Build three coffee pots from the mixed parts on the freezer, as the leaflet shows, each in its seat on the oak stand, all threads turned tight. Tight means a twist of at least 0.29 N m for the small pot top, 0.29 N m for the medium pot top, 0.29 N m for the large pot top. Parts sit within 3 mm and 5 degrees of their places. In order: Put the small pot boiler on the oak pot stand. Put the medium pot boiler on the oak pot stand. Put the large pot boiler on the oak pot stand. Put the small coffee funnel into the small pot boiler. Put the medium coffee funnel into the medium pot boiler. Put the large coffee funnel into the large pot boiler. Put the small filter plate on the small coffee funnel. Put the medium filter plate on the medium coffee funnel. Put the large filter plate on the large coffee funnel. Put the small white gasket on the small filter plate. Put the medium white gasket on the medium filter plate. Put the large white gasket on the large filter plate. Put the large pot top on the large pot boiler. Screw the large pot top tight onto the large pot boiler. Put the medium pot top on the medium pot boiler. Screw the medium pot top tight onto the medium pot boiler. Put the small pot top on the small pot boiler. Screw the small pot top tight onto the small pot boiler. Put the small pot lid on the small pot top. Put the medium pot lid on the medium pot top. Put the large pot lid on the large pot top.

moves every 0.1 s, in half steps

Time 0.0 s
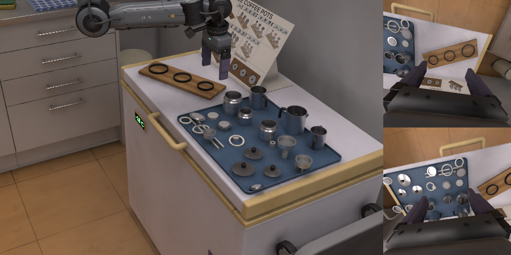C535 R525689588500600500451500587094e435642579 L491675660500600500451500587094e406638682

hold
hold
L502502500500504498500
L504504500502508496500
L504508498501514494500
L506510497503518492500
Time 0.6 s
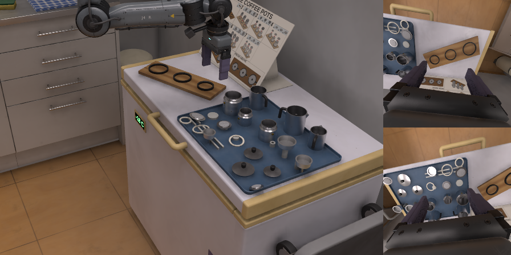C535 R525689588500600500451500587094e435642579 L492676659503600501457501590094e405638683

L508514497505524489500e496502515
L510516497505530487500e494502519
L512520497506534485500e490504517
L511520495510540485500e488504517
L510522497512544483500e484504520
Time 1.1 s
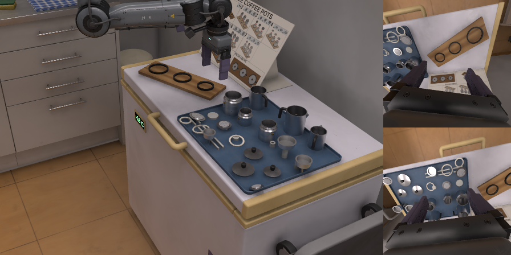C535 R525689588500600500451500587094e435642579 L494680658514599504482499598094e402639687

L510522497514548480500e482504522
L508524497518552480500e483504524
L506524497522554479500e481504526
L504524500526558479500e479502528
L500524500530560481500e479502528
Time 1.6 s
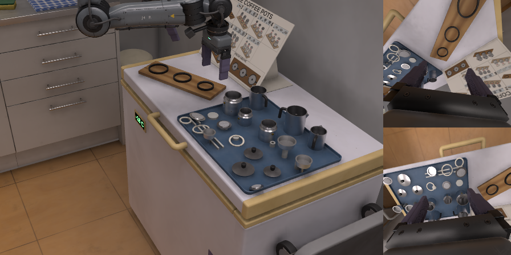C535 R525689588500600500451500587094e435642579 L497687658538592509534477591094e397640694

L496522500536562480500e477502529
L492520501540562479500e475502529
L488518501542562479500e473500531
L484516504546562479500e473498531
L478514504550562480500e473498531
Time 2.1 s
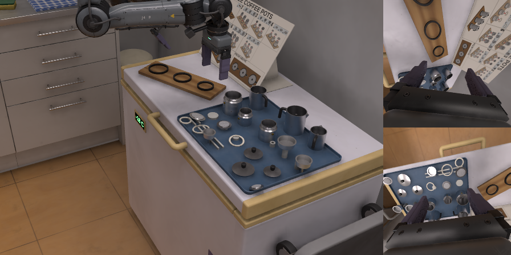C535 R525689588500600500451500587094e435642579 L494693658562578512568440541094e390640702

L472512505552558482500e473498531
L468508506554556482500e473496531
L466504506556554482500e473494529
L462502506558550481500e473494527
L458500507558546481500e475494527
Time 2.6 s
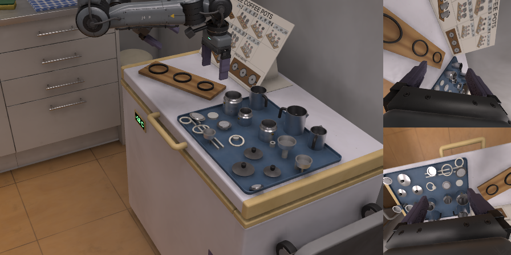C535 R525689588500600500451500587094e435642579 L486694660579561511561425475094e383639711

L455496507558544481500e475492529
L453494507558540481500e475492527
L453492507557536484500e476492523
L453490507553532484500e478492523
L455490507549528485500e480492520
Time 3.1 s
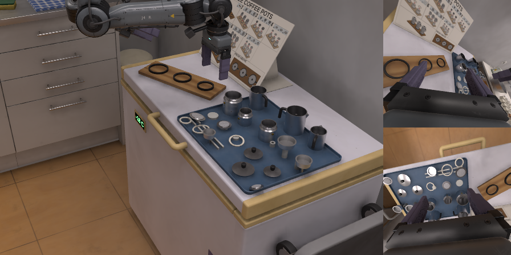C535 R525689588500600500451500587094e435642579 L473693661591541506529449419094e376636718

L456490507547524485500
L460488506541520485500
L462488506537518488500
L466490506533516490500
L472492505527512491500
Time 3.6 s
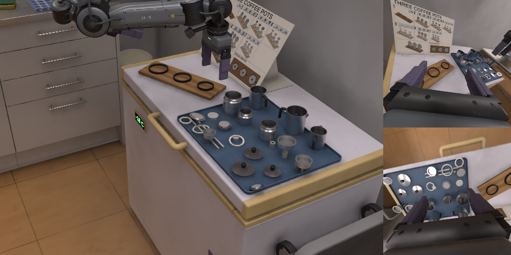C535 R525689588500600500451500587094e435642579 L461689663596527499503487401094e372634723

L478492502521508492500
L484494502515506494500
L490498501510504497500
L496498500504502498500
hold
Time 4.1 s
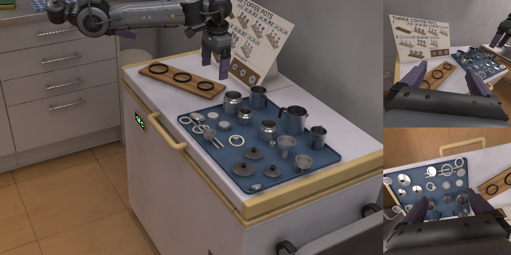C535 R525689588500600500451500587094e435642579 L457688664597523498498500400094e370633724

hold
hold
L500500500 B500498503
B500493510
B499485521
B499477532
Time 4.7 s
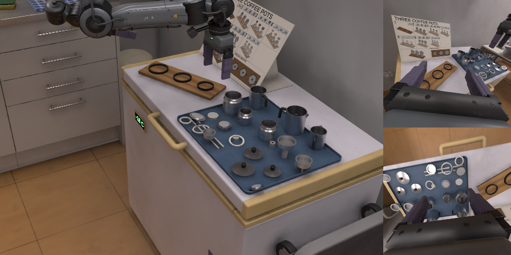C535 R526689589500600500450500586094e438642577 L457688664597523500500500400094e369633720

B499470543
B499464552
B499459560
B500455566
B500451571
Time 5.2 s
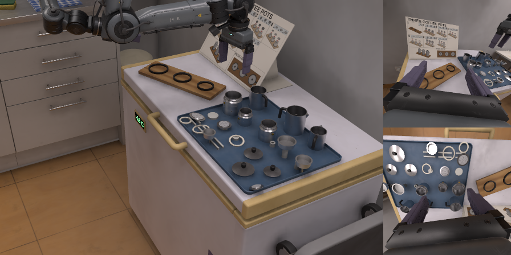C535 R543689599500600500432500573094e458642569 L459688656595523521522500402094e361633694

B500448574
B500447576
B500447576
B500449575
B500451571
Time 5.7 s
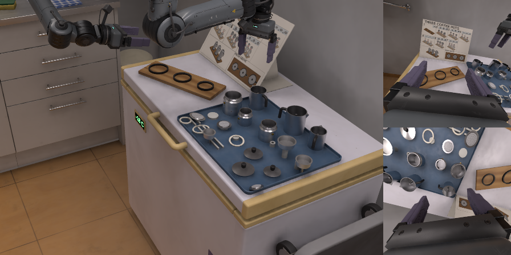C535 R560689616500600500415500553094e489642564 L463688649586523545546500411094e359633656

B500454566
B500459560
B500464553
B499470544
B499477534
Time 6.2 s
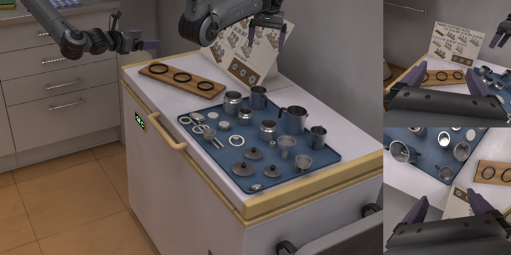C535 R571689636500600500405500530094e512642567 L469688644572522565567500426094e365633628

B499484523
B500492512
hold
hold
hold
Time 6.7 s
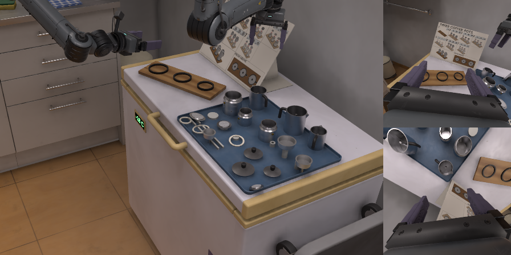C535 R572689640500600500403500525094e517642569 L470688643569522569570500429094e367633623

hold
hold
hold
hold
R502496507501496498500
R506488518502492494500
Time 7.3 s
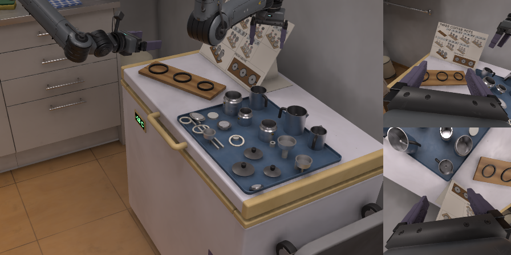C535 R572689640500600500403500524094e517642569 L470688643569522568570500429094e367633623

R510480529503486490500
R514472540506478487500
R513466550508472484500
R511458559509468479500
R507452566508462475500
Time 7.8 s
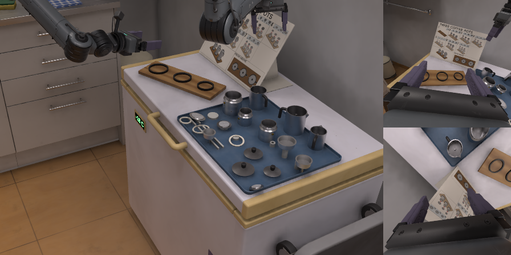C535 R576679654516598509401516499094e525642570 L470688643569522568570500429094e367633623

R501446574507454472500
R493444575509450471500
R484446572507446470500e570486501
R474450569504440467500e577480501
R463456563501436464500e576476503
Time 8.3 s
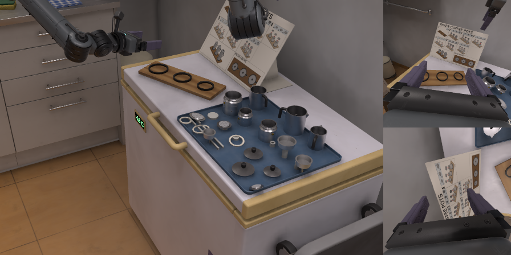C535 R571664674536589528424545453094e544639571 L470688643569522568570500429094e367633623

R451466553499434463500e577470501
R445480538497432463500
R442494520491430464500
R441508503487428463500
R440520491484426466500
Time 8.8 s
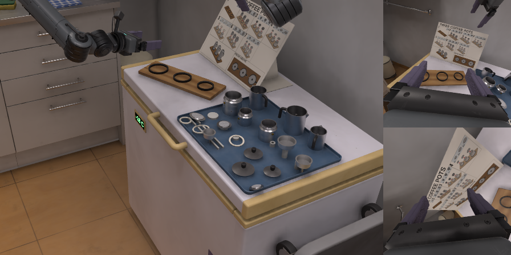C535 R556662680540578548490556418094e567627572 L470688643569522569570500429094e367633623

R441522487484426469500
R439520489486428473500
R445516485488430477500e560440519
R451522475487432481500e557434519
R468530458481436482500e551432514
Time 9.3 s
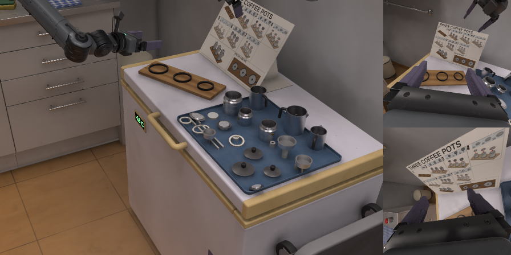C535 R541668674523578559557539427094e585610576 L470688643569522569570500429094e367633623

R482538438477442484500e546432507
R496542421475448487500e541432500
R510544407471456489500e538432495
R519540399468462492500e532436490
R527538395468468494500e527440483
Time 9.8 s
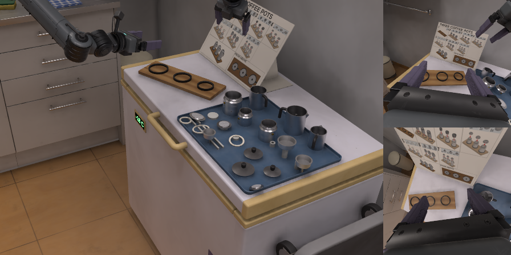C535 R543679650509590543587514453094e596591575 L470688643569522568570500429094e367633623

R532534389468472494500e522446479
R532526389469478497500e519450477
R530520392469482500500e518452476
R526514397472486503500e510458475
R522508404475490502500e508464475
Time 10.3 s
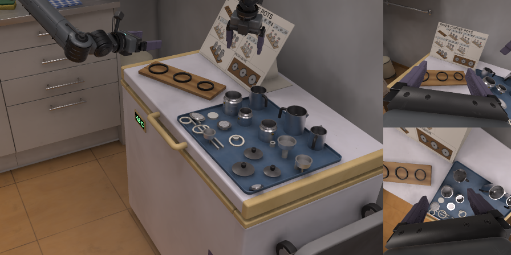C535 R552685620504598518595502468094e601577568 L470688643569522568570500429094e367633623

R518506413477492502500e505472478
R513502425479494503500e504478480
R511500436482496503500e505480481
R507500448486498504500e502484486
R502500463490498502500
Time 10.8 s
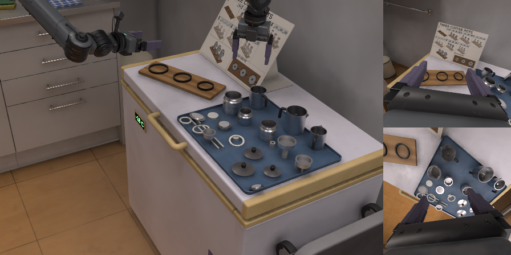C535 R555686602500600502596500472094e602571562 L470688643569522568570500429094e367633623

R502500476493498502500
R502500488
hold
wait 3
R500502500 L500502500
R500512500e500512503 L500512500e500514500
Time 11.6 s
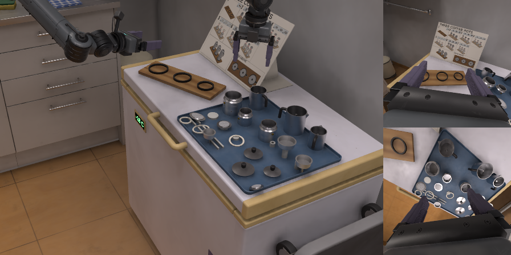C535 R555686599500600500596500473094e602570561 L470688643569522569570500429094e367633623

R500528500e502528501 L500528500e500530500
R498540499e500540500 L500540500e500540500
R498550499e500546503 L500550500e503542497
R500548500e499544504 L500548500e503542497
R500544500e500542503 L500544500e501540498
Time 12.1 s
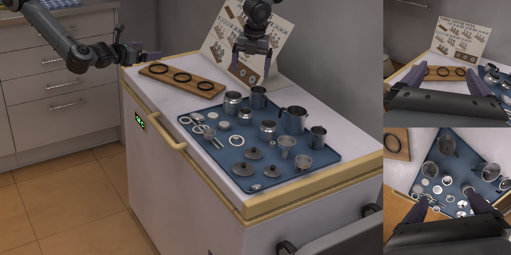C535 R555697599500600500596500473094e602581562 L470699643569522568570500429094e368643622

R502540501e500540500 L500540500e500540500
R501538498e500538497 L500538500e499540502
R501538498e500538497 L500538500e499540502
R500540500e500540500 L499540502e499540502
R499540502e500542500 L499542502e500540500
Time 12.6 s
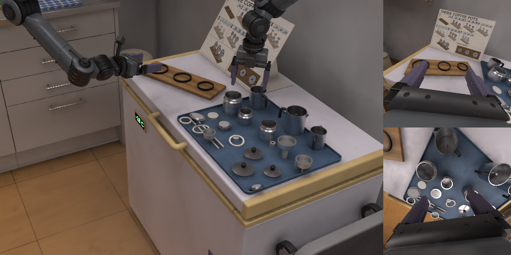C535 R555708599500600500596500473094e602592562 L470711643569522569570500429094e368655622

R500536500e500538497 L500536500e499538502
R500524500e499530494 L501522498e495534503
hold
hold
L500502500
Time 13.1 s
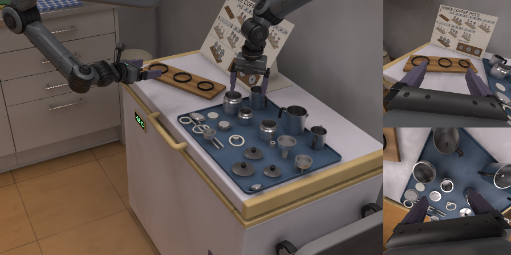C535 R555713599500600500596500473094e602598561 L470716643569522569570500429094e367661623

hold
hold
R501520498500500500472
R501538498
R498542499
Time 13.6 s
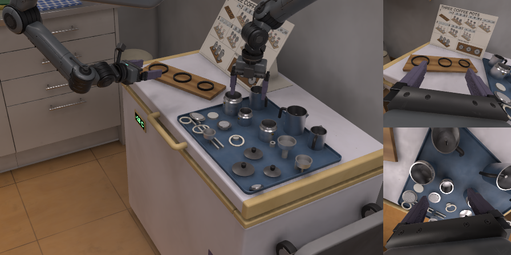C535 R555717599500600500596500473094e602600563 L470716643569522569570500429094e367661622

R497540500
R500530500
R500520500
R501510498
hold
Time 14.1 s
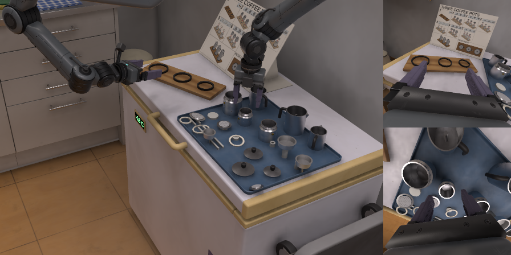C535 R555725599500600500596500473066e601604566 L470716643569522569570500429094e367661622

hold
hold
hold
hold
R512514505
